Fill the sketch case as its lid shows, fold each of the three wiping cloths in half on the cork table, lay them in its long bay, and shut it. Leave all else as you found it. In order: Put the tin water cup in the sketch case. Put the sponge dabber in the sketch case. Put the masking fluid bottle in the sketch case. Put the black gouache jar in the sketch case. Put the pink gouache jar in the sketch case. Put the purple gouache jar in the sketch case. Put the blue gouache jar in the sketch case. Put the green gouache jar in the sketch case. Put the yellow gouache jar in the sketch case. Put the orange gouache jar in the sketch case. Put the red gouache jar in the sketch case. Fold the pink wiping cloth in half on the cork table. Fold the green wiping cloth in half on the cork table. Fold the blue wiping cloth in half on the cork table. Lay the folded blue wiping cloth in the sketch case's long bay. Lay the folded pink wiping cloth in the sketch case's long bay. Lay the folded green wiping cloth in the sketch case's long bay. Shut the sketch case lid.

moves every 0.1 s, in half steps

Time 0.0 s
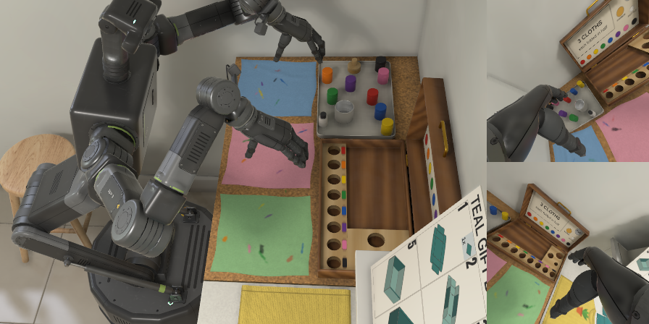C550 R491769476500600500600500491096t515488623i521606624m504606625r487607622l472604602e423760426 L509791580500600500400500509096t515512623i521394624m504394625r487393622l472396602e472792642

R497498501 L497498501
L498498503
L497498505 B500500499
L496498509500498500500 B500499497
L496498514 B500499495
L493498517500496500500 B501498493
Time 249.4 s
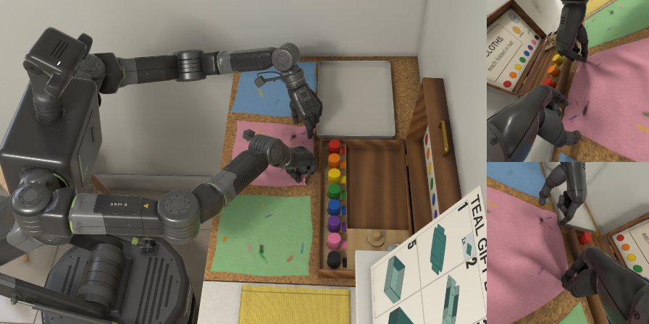C550 R506856529507599492577500564000t511539624i518543623m506545563r490543556l478542551e433797457 L511853572500600500450500586038t515489624i515417625m506456574r490460566l478461559e428820612

hold
L498498499
hold
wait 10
L500500493
L502502487
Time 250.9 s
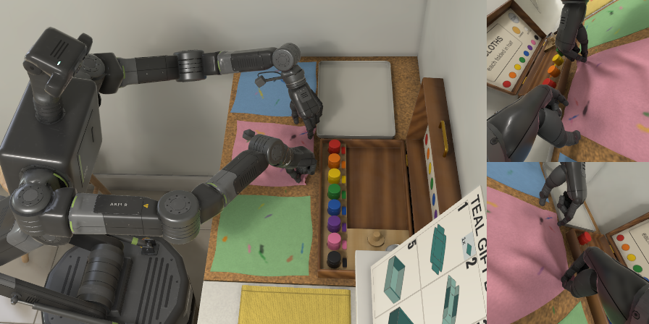C550 R506856529507599492577500564000t511539624i518543623m506545563r490543556l478542551e433797457 L511853572500600500450500587038t515489624i515417625m506456574r490460566l478461559e428820611

L502502482
L502502482500502500500
L500504488
L500504493
L499502497
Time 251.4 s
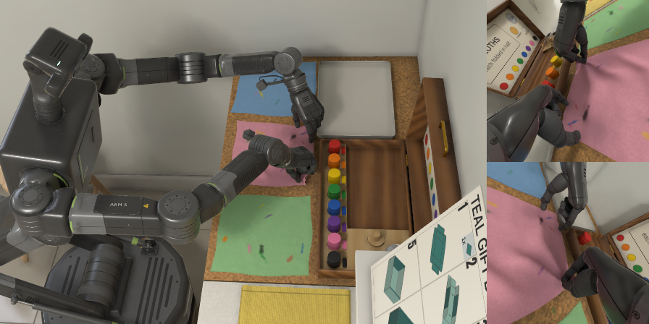C550 R506856529507599492577500564000t511539624i518543623m506545563r490543556l478542551e433797457 L512854569500600500451500587038t515489624i515417625m506456574r490460566l478461559e429820609

hold
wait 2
L498500499
L498502499
L498504499
L498506499
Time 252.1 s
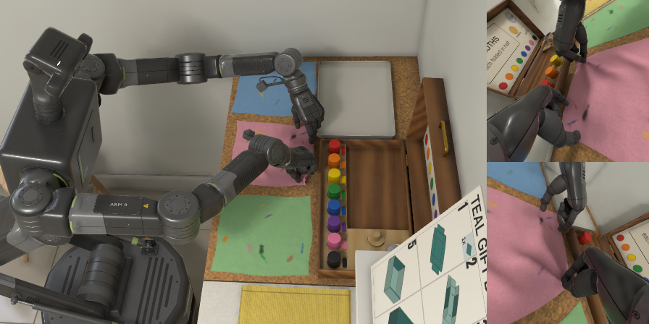C550 R506856529507599492577500564000t511539624i518543623m506545563r490543556l478542551e433797457 L512855569500600500451500587038t515489624i515417625m506456574r490460566l478461559e429821609

L498506499
L497508498
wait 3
L497506501i501499500
hold
hold
Lt500495500i500506500
L497506498502500501500t500489500i500512500
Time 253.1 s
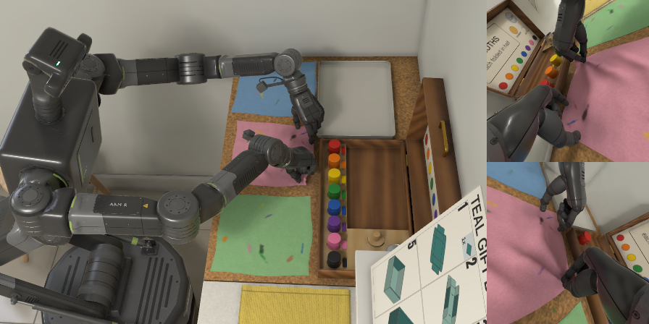C550 R506856528507599492577500564000t510539624i518543623m506545563r490543556l478542551e433797457 L512856569500600500451500587038t515490624i515417625m506456574r490460566l478461559e429821609

Lt500488500
L497506501t500489500i501500500
Lt500490500i501498500
Lt500501500i501503500
Lt500498499i501510499m500500498r500500498l500500499
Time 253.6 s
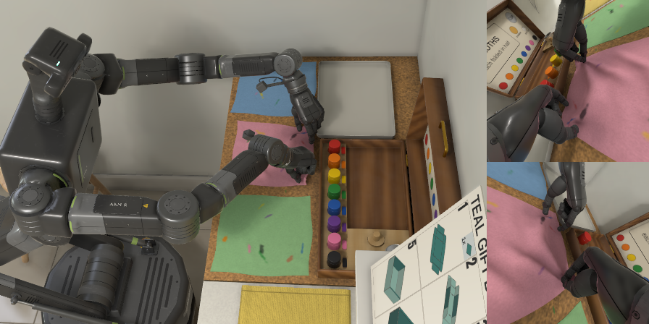C550 R506856529507599491577500564000t510539624i518543623m506545563r490543556l478542551e433797457 L512855569500600500450500587027t515479625i515418625m506456574r490460566l478461559e429821609

Lt500498499i501512499m500500497r500500497l501500497
Lm500500497
Lt500496500m500500497r500500497
Lt500496500i500508500m500500497r500500497l500500498
Lt500495499m500500497l500500498
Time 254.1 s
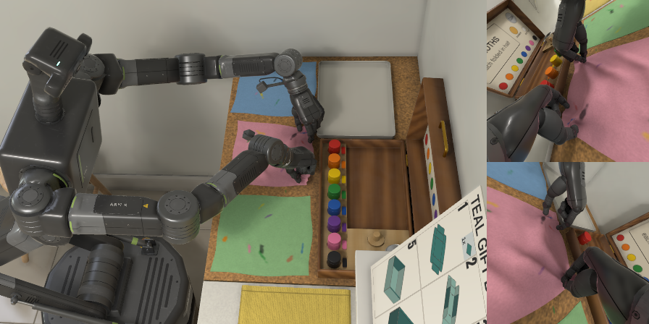C550 R506856528507599492577500564000t510539624i518543623m506545563r490543556l478542551e433797457 L512856569501600500451501587023t515479624i515424625m506456569r490460561l479461556e429821609

Lt500495499i500508499m500500497r500500497l500499498
Lt500495499i501509499m500500497l500499498
Lm500500497r500499498
Lt500497500m500499498l500499498
Li501508499
L496508502t500498500r499499499
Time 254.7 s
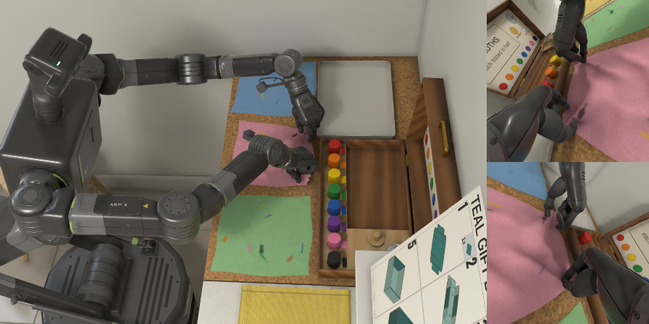C550 R506856528507599492577500564000t510540624i518543623m506545563r490543556l478542551e433797457 L512856568501600499451501587017t515473623i515427625m506455565r490459558l478459552e429821609

Lt500498500i501508499
Li501508499r500499499
hold
Lt500497500i501508499
Rt510521490i504485490 Li501508499r500499500
Rt509516492i503488492 L495506504
R498498499 L498498499500500500500t500496499i501507499
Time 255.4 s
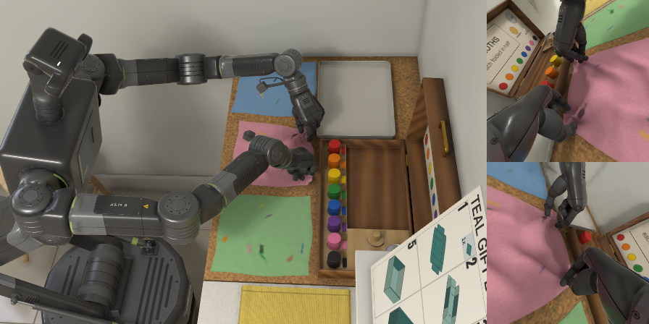C550 R506856528507599492577500564000t509551620i520534618m506545563r490543556l478542551e433798457 L512856569500600500451501587014t516472624i515431625m506455565r490458557l478459552e429821609

Rt507506498i500500501 Lt500496499i501507499
Ri500499500m500500501r500500501l500500501
Rm500500502r500500502l501499501 Lt500497500i500503500
R497496498t509517492i504484490m500500501r500500501 Lt500497500i500503500
Rl501500500 Lt500497500
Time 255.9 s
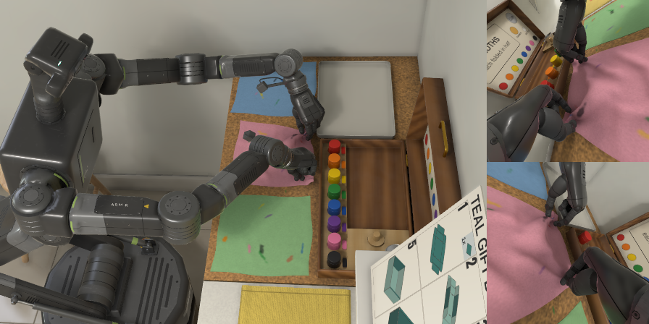C550 R506856528507599492577500564000t509550620i519537620m506545564r490543557l479541552e433797457 L512856569500600499451501587007t516468623i516437625m506455565r490457557l478459552e429821609

Rm500500499r500500499l500501499
Ri503487491 Ll500500501
Rm500500499 Lm500501501r500501501
Rt507507497i500499499 Lt499500500i499500500m500501503r500501502l501501502
Rt506501500i499506503m500501497r500501498l500501498 Lt499501500m500501504r500501503l501501503
Rt506495502i499510505 Li499499500m500500504r500501503
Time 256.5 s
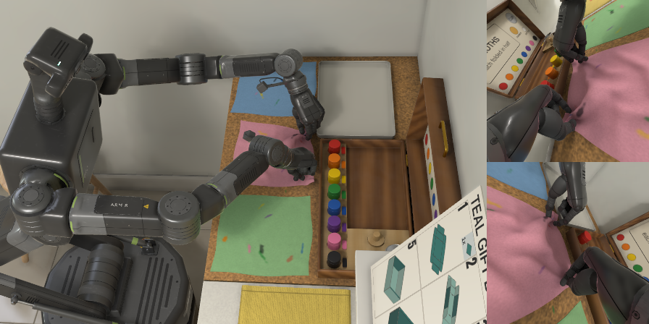C550 R506856528507599492577500564000t509551619i519536619m506545563r490543556l478542551e433797457 L512856568500600499451501587005t515467623i515438625m506456567r490459559l479460554e429821609

Rt505490504i499513505m500500499r500501499l500500499 Lt500502501m500500503r500501503l500501503
Rm500498504r500499503l501498503 Lm500500503
Rt507504499i502495497m500498506r500498504l501498504 Li500499501r500500502
Rt508515493i504485490m500499504r500499503 Lm500500502l500500501
Rt509519491i505483489m500501500r499500500l500500501 Lr500500502
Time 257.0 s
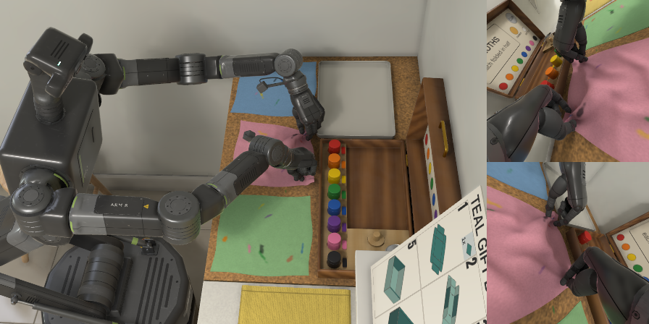C550 R506856528507599492577500564000t509549620i520535619m506544566r490542558l479541553e433797457 L512855568501600499451501587006t515468624i515437625m507457571r490459563l478461557e429821609

Rt508517492i503488492m500501498r500501498l500501499
Rm500501498r500501498l500501498 Li499500500m500500501l501500501
Rt508514494m500500498 Lt500496499i500504499
Rt507507497i501499499m500500497r500501498l500501498 L497500498t500494498i501506498m500500498r500500497l500499498
Rt506499501i500506504m500501497r500501498l500501498 L498502499t500494498m500500497l500500497
Rt506492503i499513506r499501498 Li501505499m500500497
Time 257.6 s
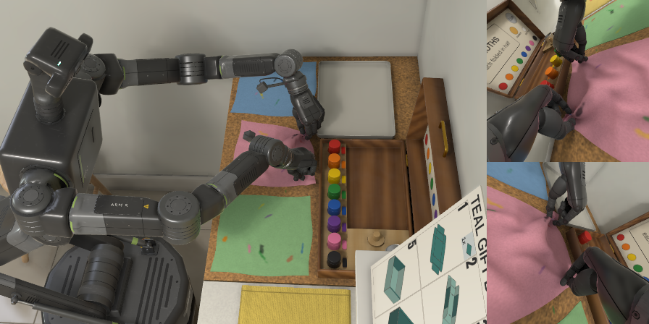C550 R506856528507599492577500564000t509551619i519537620m506546561r490544555l478543550e433797457 L512856568501600499451501587000t515464623i516441624m507457570r490459562l479460556e429821609

Rt505490504i499514505m500500501r499500500l500499500 Lm500500497r500500497l500499498
Rt506497502i501502500m500498504r500499503l501498503 Lt500498500m500500497l501499498
Rt507509497i502491494r500498504 L497502501m500500497r500500497
Rt509519491i504483488m500499502r500499502 Lt500498500m500500497r499499498l500499498
Rt508516493i503487491m500500499r500500499l500501500 Li500503499m500499498
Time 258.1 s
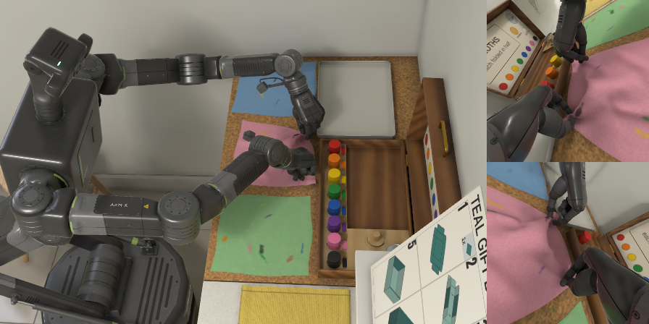C550 R506856528507599492577500564000t509552619i520532617m506544565r490542558l478541552e433797457 L512856568501600499451501587000t515463623i516441624m507456565r490459558l478459553e429821609

Rt508516493i503489493r500501498l500501499 L497504501t500497500
Rm500501498 Li500504499r500499499
hold
Rt508508498i501498499 L497502501
Rt507507498i500498499m500499501 Li501505499
Rt507500500i500505502m500500498r500501498l500501498 Lt501497499
Rt506493503i499511504
Rt506490505i499513505m500500501r500499501l501499501
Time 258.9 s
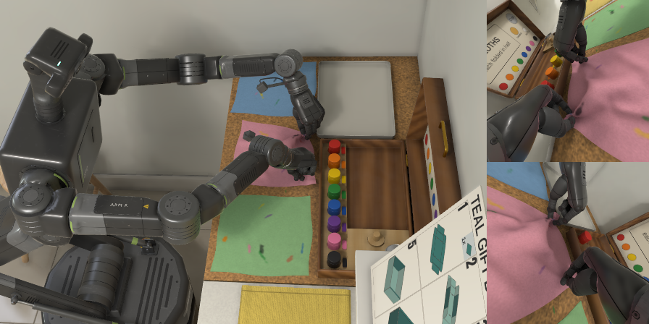C550 R506856528507599492577500564000t509549620i519538620m506545562r490544555l478542550e433798457 L512856568501600499451501587000t516462623i516442625m507456565r490458557l478459552e429821609

Rt506497502i500503501m500499505r500498504l501498504 Lt500497499
Rt507509497i502492496
Rt509518491i504483490m500500502r500500501l500500501
Ri503484491m500500498r500501499l500501499
Rr500501498l500501498
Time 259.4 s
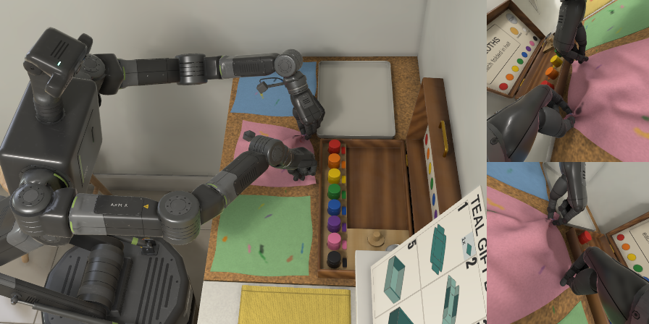C550 R506856528507599492577500564000t509552619i519535619m506545565r490542558l478541553e433798457 L512856568501600499451501587000t516461623i516442625m507456565r490458557l478459552e429821609

Rm500500498r500501498
Rm500500498
Rt506500500i500503501m500501498r500501498l500501499
Rt506496502i500508503m500501497r500501498l500501498 L497504501
Rt505492503i499511504
Rt505493503i499510504m500499502r500499501l501499501
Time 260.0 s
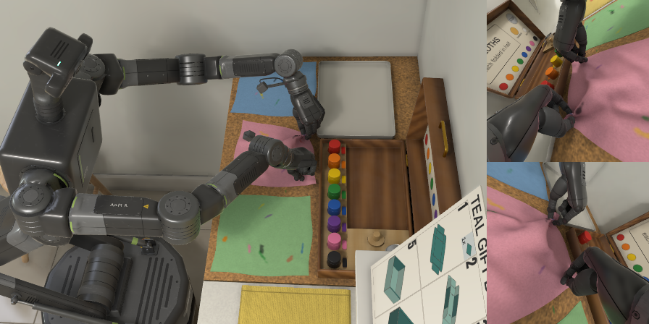C550 R506856528507599492577500564000t509549620i519539620m506546561r490544555l478542550e433797457 L512856568501600499451501587000t516461623i516442625m507456565r490458557l478459552e429821609

Ri500509504m500498504r500498503l501498503
Ri500509504m500498505r500498504l501498504
Rt504494503m500499504r500499503 L497502501
Rt505495503i501505503r500500502
Rt506502500i502498499l500500501
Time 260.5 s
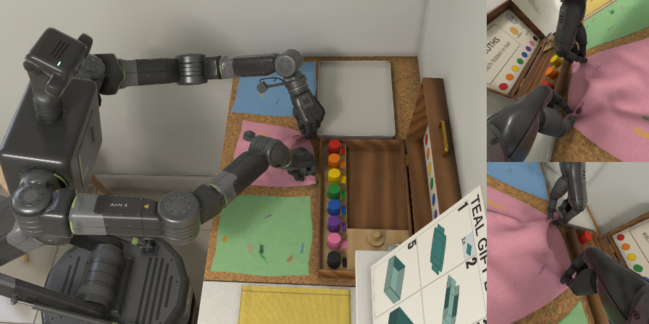C550 R506856528507599492577500564000t509548621i520540621m506544567r490542560l478540554e433798457 L512856568501600499451501587000t516461623i516442625m507456565r490458557l478459552e429821609

Rt507510496i503490495m500501499
Rt507515492i502485491m500501498r500501498l500501499
Rt507516492m500500497l501501498
Ri504485490m500500497r499501497
Ri503486491l500501498
hold
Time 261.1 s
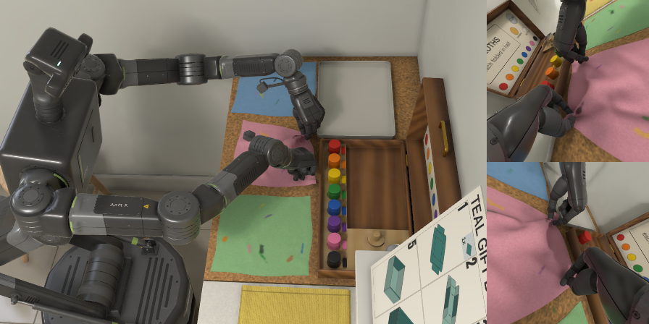C550 R506856528507599492577500564000t509552619i520535619m506545564r490543557l478542552e433798457 L512856568501600499451501587000t516461623i516442625m507456565r490458557l478459552e429821609

R498494499t507503499i501499498m500500501r500499501l500500501
R498488499t504480506i498525506m500501504r500500503
R498484499t501464507i496545506m500499505r500499505l501498504
R497484498t502465506i497542506m500498508r500498508l501498506
R497486498t505469503i499533502m500497505
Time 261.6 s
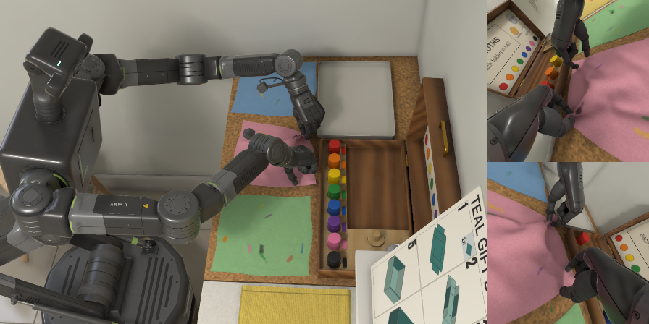C550 R506854528507599491577500564025t510520626i516575625m506543571r490541564l479539557e434796457 L512856568501600499451501587000t516461623i516442625m507456565r490458557l478459552e429821609

R498486499i500513499m500500505r500498503l500499504
Rt503493499i500506500r500500501
hold
Ri499500501
Rt501500500
hold
Rt501500499
